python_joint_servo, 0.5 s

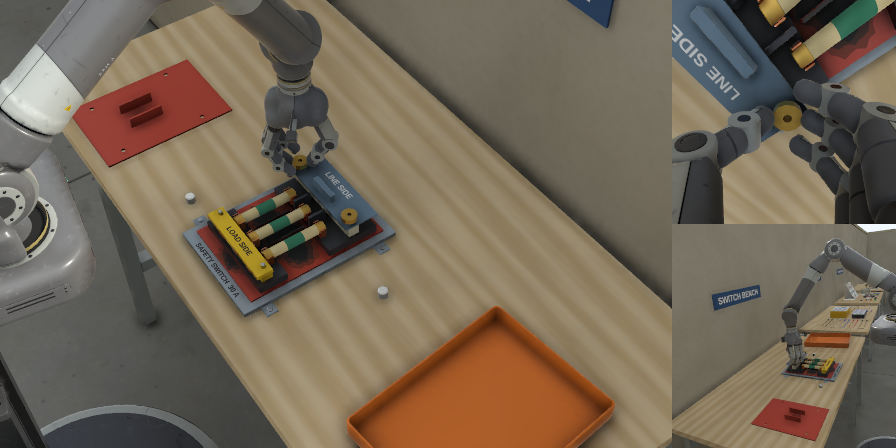R joints -8 46 13 101 -28 40 -128, 585 169 954, 0 0 -100, -86 51 0, 24, tips 0 -21 176, 30 17 176, 0 26 179, -30 17 176. Torso joints 910. Base. Camera 136 -1093 2293, 25 61 -75, 91 -42 -4
arm.servo_j([-0.132, 0.809, 0.231, 1.770, -0.482, 0.693, -2.235])
arm.gripper.move(0.024)
arm.move_thumb(0.000, -0.021, 0.176)
arm.move_index(0.030, 0.017, 0.176)
arm.move_middle(0.000, 0.026, 0.179)
arm.move_ring(-0.030, 0.017, 0.176)
torso.move(0.910)
base.move(0.000, 0.000, 0.000)

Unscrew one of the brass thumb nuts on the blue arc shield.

arm.servo_j([-0.141, 0.800, 0.220, 1.775, -0.467, 0.693, -2.155])
arm.gripper.move(0.031)
arm.move_thumb(0.000, -0.025, 0.176)
arm.move_index(0.030, 0.021, 0.176)
arm.move_middle(0.000, 0.030, 0.179)
arm.move_ring(-0.030, 0.021, 0.176)
